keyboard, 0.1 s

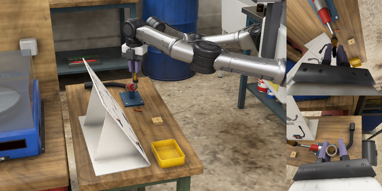R -79 628 1722, -74 56 -37, -45 0 89, 24. L -43 632 1527, 0 100 0, 90 0 -43, 16. Base. Camera 829, -1 45 90, 100 1 0

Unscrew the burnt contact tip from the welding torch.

R> x24 L> e12
